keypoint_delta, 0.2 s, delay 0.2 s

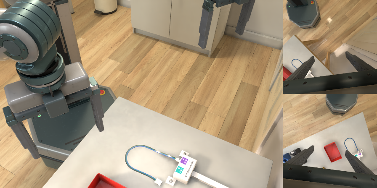R -159 461 308, 0 100 0, 88 0 47, 128. L 230 450 649, 0 100 0, 88 0 47, 128. Base. Camera 1496, -1 73 68, 100 1 0

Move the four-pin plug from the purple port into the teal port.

R503504495500501500499501500 L504503494499500501499500501 B564500499
